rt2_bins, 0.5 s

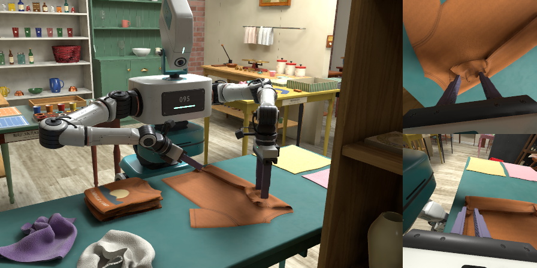R 282 -26 816, 0 81 -59, 100 -1 0, 22. L 583 33 816, 0 0 -100, -88 47 0, 56. Base. Camera 1392 -785 1350, -78 55 -29, 57 82 2

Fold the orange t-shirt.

0 140 84 183 71 128 154 211 123 100 186 128 128 78 144 128 128 128
